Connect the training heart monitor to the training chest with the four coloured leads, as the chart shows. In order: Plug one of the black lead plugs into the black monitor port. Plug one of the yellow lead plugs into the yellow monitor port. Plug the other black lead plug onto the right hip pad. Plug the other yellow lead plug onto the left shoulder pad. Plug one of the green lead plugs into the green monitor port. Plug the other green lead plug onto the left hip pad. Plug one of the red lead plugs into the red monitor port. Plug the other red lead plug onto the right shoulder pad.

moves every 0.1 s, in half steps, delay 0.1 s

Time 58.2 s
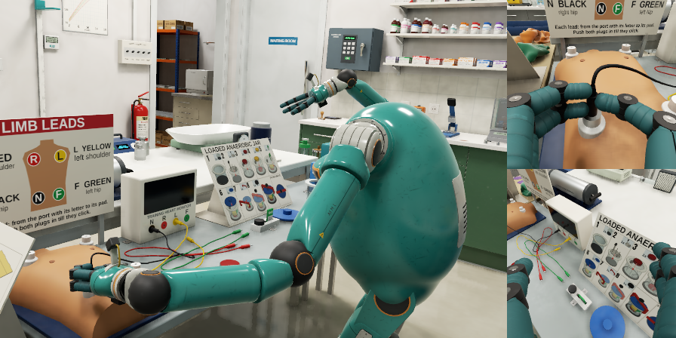C513 R539536666414550486484501599126t500425646i512574647m488574647e645545703 L424608473433520571573504568004t500512630i512492630m488490632e527597470

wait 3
L500512500t500485490i500509494m500513492
L500508500t500493495i500502497m500505495
Lt500503498i500494500m500496498
Lt500507500i500491501m500492499
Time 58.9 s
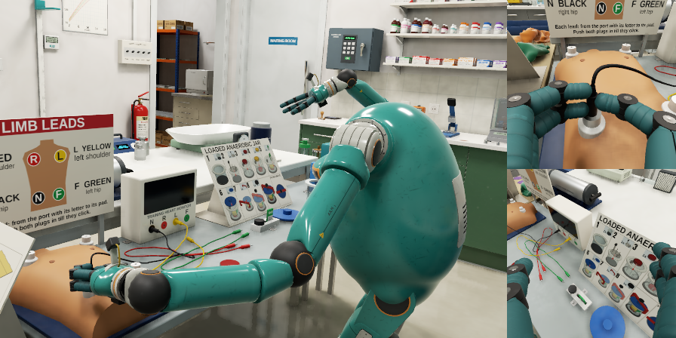C513 R539535666414550486484501599126t500425646i512574647m488574647e645545703 L424608473433520571573504568004t500512630i512492630m488490632e527597470

Lt500507500i500490501m500492500
L500500498i500494501
L506498492i500498500m500498500
L513498485
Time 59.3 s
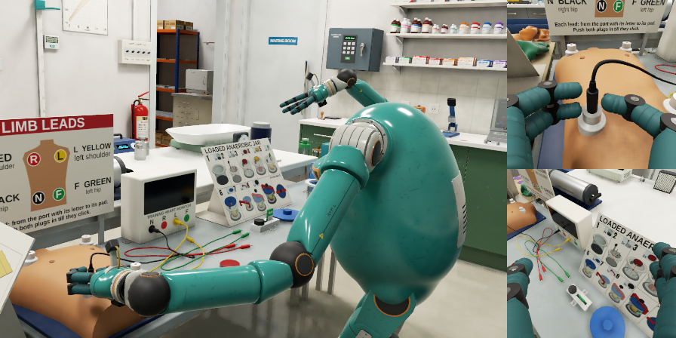C513 R538535666414550486484501599126t500425646i512574647m488574647e645545703 L424609473433521571573504568019t500519629i512482630m488482630e527597470

L525498473
L534494464498502500500t500499500
L532472470490504505500
L523448485479506511500
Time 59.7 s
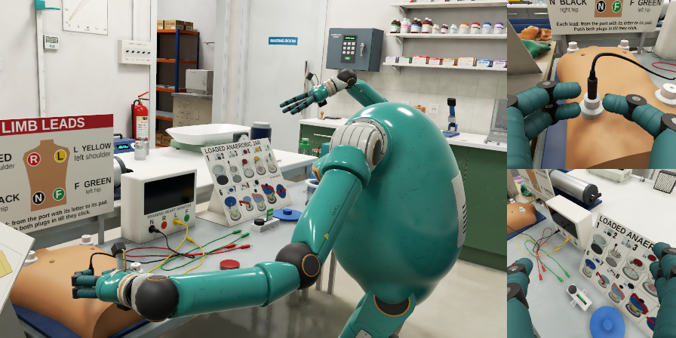C513 R538535666414550486484501599126t500425646i512574647m488574647e645545703 L429609468433521571573504568020t500519629i512482630m488482630e531597467

L518438501471510514500
L513440515469512514500
L513446525469512514500
L512454529469512516500
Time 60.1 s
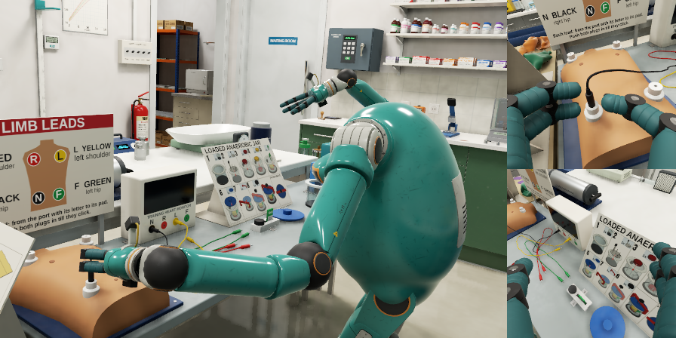C513 R539535666414550486484501599126t500425646i512574647m488574647e645545703 L433596467435528571576524560019t500518629i512482630m488482630e535594462

L512462535469514516500
L512466539469516516500
L512472543469516516500
L514478545469516514500
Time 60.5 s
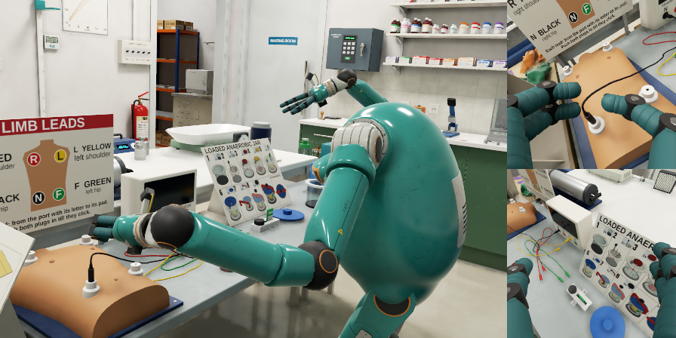C513 R539535666414550486484501599126t500425646i512574647m488574647e645545703 L436587474438537569577546544019t500518629i512482630m488482630e537593460

L514480547469518514500
L511482549471518514500
L511488551471520514500
L513492553471520514500
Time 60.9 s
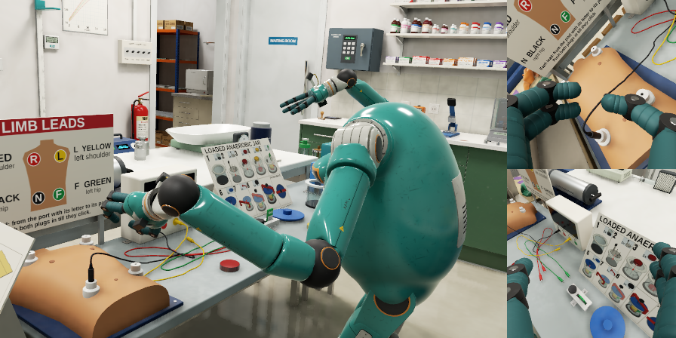C513 R539535666414550486484501599126t500425646i512574647m488574647e645545703 L439583484442546567575563521019t500518629i512482630m488482630e538591458

L513494553471520514500
L513496555471520512500
L513498557473522513500
L513500559473524513500
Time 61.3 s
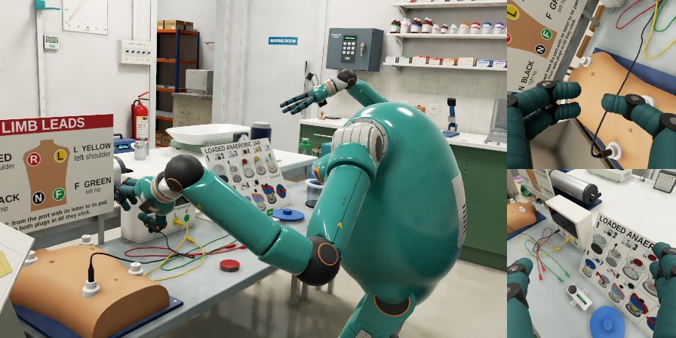C513 R539535666414550486484501599126t500425646i512574647m488574647e645545703 L442582496446555564569572495019t500518629i512482630m488482630e537589457

L511502559473524513500
L511504559473524513500
L511506559473524513500
L513508561475524513500
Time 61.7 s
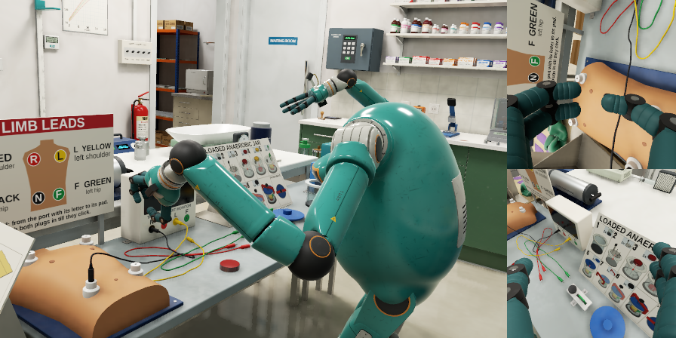C513 R539535666414550486484501599126t500425646i512574647m488574647e645545703 L444582509452563561558575468019t500518629i512482630m488482630e533586457

L513510561475526511500
L513512561475526511500
L511514563477528511500
L511514563477528511500
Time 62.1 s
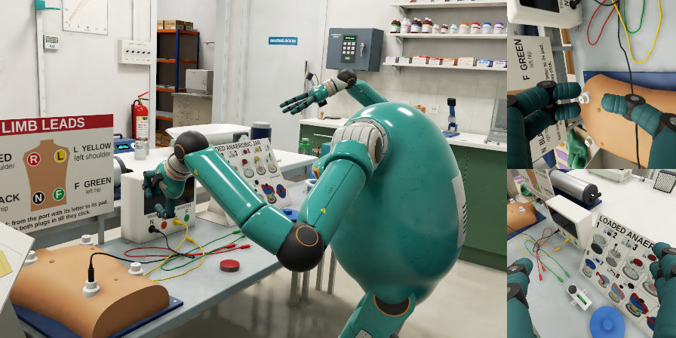C513 R539535666414550486484501599126t500425646i512574647m488574647e645545703 L447584522457570556543571444019t500518629i512482630m488482630e528582457

L513516563477528511500
L513518563477528509500
L511520563477528509500
L511520563477530509500
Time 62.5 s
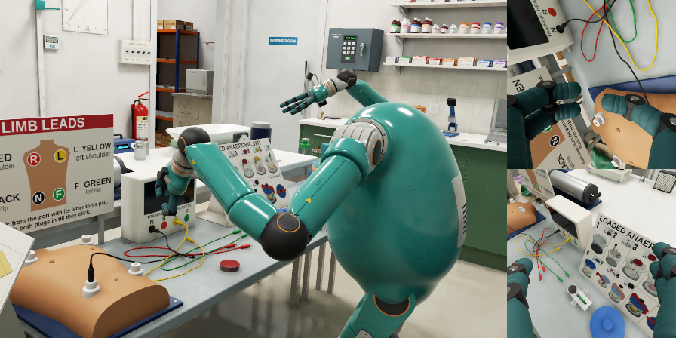C513 R539535666414550486484501599126t500425646i512574647m488574647e645545703 L450588536463577552524562425019t500518629i512482630m488482630e520578460

L513522565480532507500
L511524565482530507500
L511526563482530507500
L511526563482532507500
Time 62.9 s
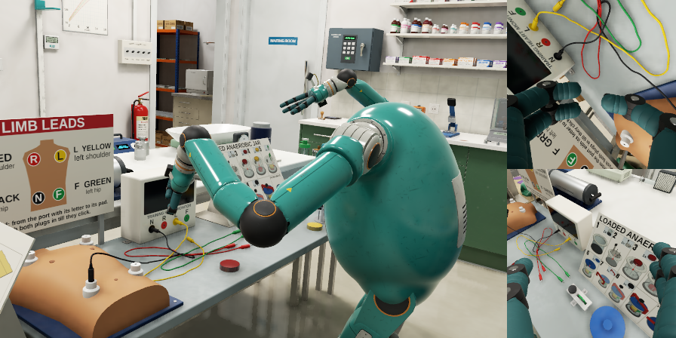C513 R538535666414550486484501599126t500425646i512574647m488574647e645545703 L453593550469583547502550413019t500518629i512482630m488482630e510575467

L511528563482534507500e459508554
L511530563482532505500
L511530563482532505500
L511530563484534505500
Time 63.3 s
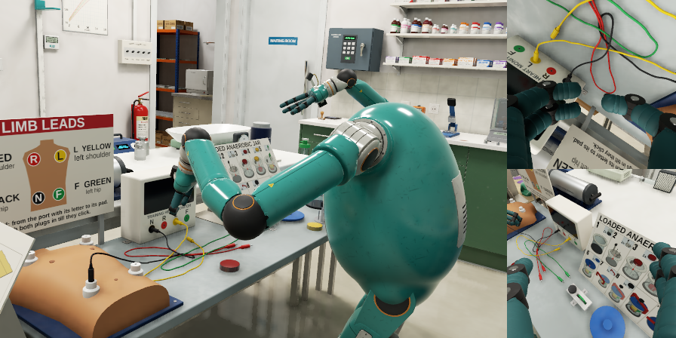C513 R538535666414550486484501599126t500425646i512574647m488574647e645545703 L455600564475588541478536409019t500518629i512482630m488482630e501576478

L509534561484534505500
L509536561486534503500
L509536561486534503500
L511538559486534503500
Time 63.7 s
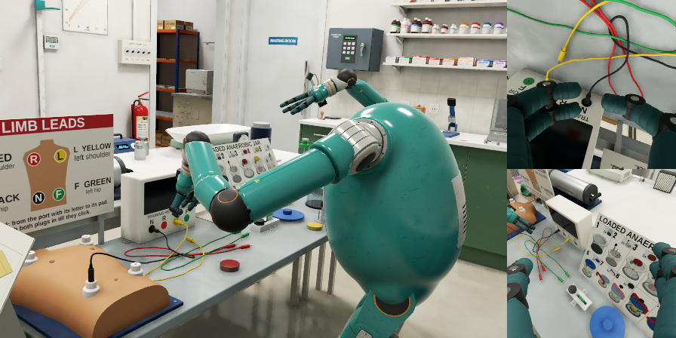C513 R539535666414550486484501599126t500425646i512574647m488574647e645545703 L457607578482592535453523415019t500518629i512482630m488482630e495577491

L509540557486534503500
L509542555486536501500
L509544553488536499500
L507544548490534499500
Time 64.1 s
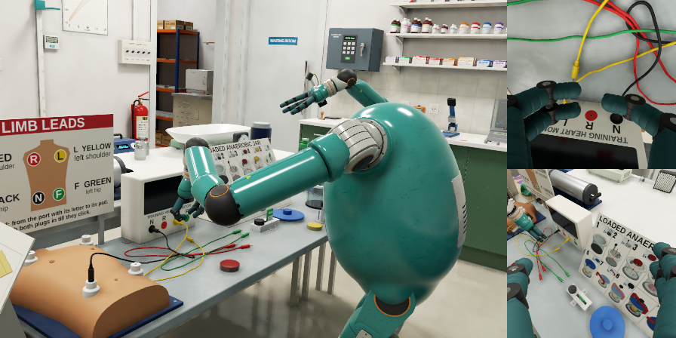C513 R539535666414550486484501599126t500425646i512574647m488574647e645545703 L460616590489595528432513428019t500518629i512482630m488482630e491578505

L506544540492530502500
L504542532494522502500
L503538522496512500500
L503534512
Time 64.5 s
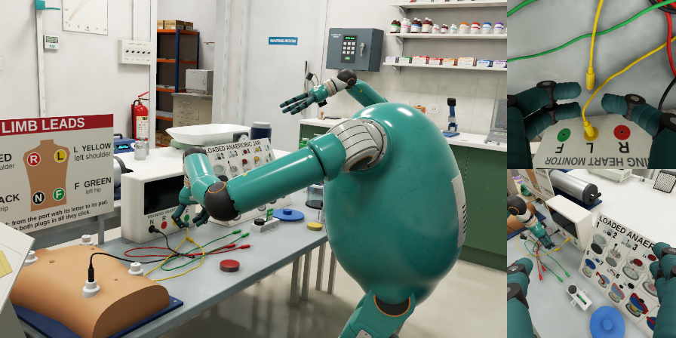C513 R538535666414550486484501599126t500425646i512574647m488574647e645545703 L461626599495597523417509444019t500518629i512482630m488482630e490579515

L502520506
hold
L500500500
hold
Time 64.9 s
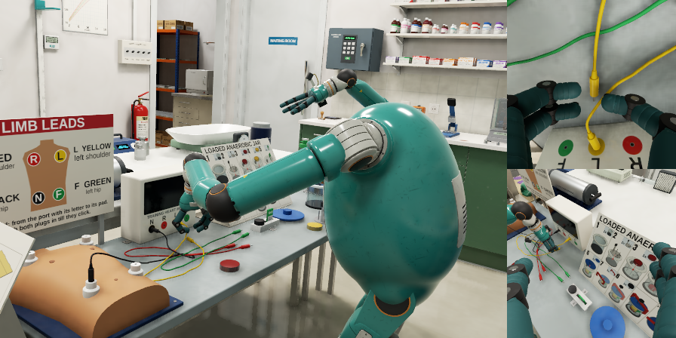C513 R539535666414550486484501599126t500425646i512574647m488574647e645545703 L461630601495597523416508446019t500518629i512482630m488482630e490581518

hold
L504502494500498500500
L509502486500496502500
L513504481500494502500
L513508481500494500500
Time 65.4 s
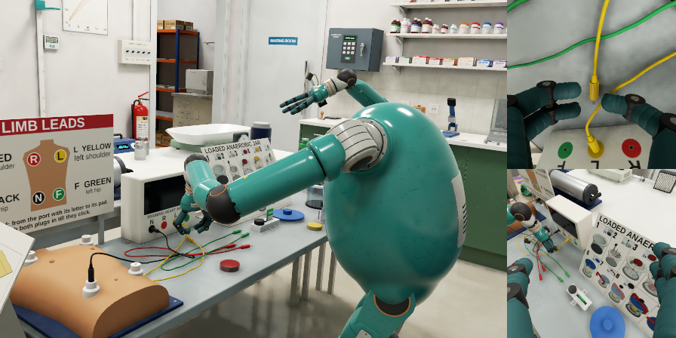C513 R538535666414550486484501599126t500425646i512574647m488574647e645545703 L463631600494597523417508444019t500518629i512482630m488482630e491582516

L511520485500494500500
L507528490
L500532498
L494528508
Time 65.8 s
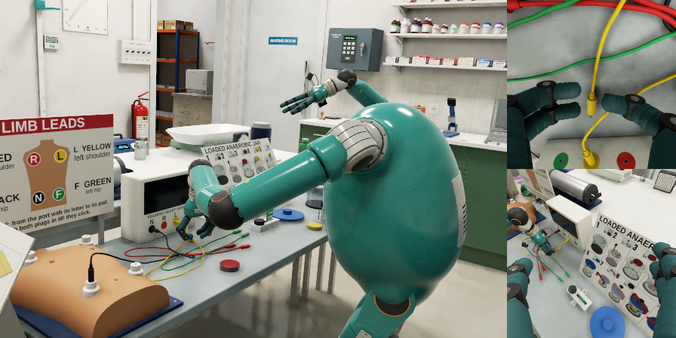C513 R539535666414550486484501599126t500425646i512574647m488574647e645545703 L465635596493597522419508441019t500518629i512482630m488482630e493584512

L489516517
L487506521
L487502519
L489504513
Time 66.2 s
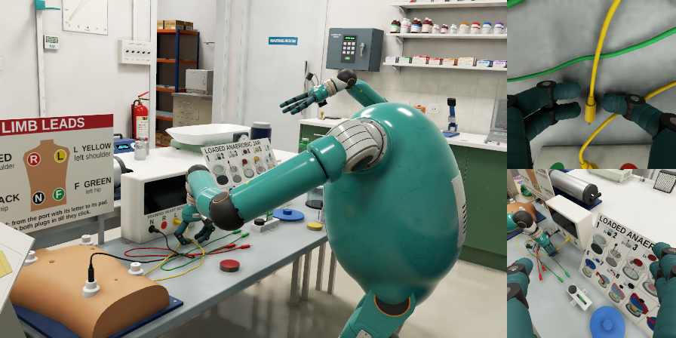C513 R539535666414550486484501599126t500425646i512574647m488574647e645545703 L463638599493597522419508441019t500518629i512482630m488482630e493585516

L494506506
L498506502
hold
hold
